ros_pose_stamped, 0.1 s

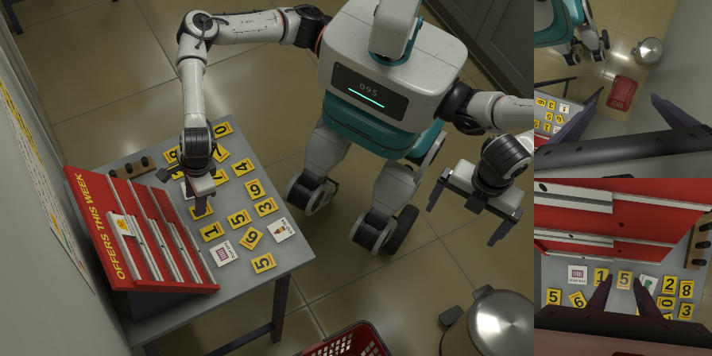R 562 -230 74, 8 -4 -100, -51 -86 0, 48. L 376 338 311, 0 0 -100, 0 100 0, 128. Camera 1073 293 1464, -42 -26 -87, -56 83 2
right_pose: {position: {x: 0.5624, y: -0.2296, z: 0.0735}, orientation: {x: 0.964, y: -0.262, z: 0.045, w: 0.011}}
right_gripper: {position: 0.0477}
left_pose: {position: {x: 0.3760, y: 0.3384, z: 0.3112}, orientation: {x: 0.000, y: 1.000, z: 0.000, w: 0.000}}
left_gripper: {position: 0.1280}

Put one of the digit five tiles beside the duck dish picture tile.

right_pose: {position: {x: 0.5493, y: -0.2281, z: 0.0578}, orientation: {x: 0.964, y: -0.264, z: 0.003, w: -0.001}}
left_pose: {position: {x: 0.3760, y: 0.3385, z: 0.3112}, orientation: {x: 0.000, y: 1.000, z: 0.000, w: 0.000}}
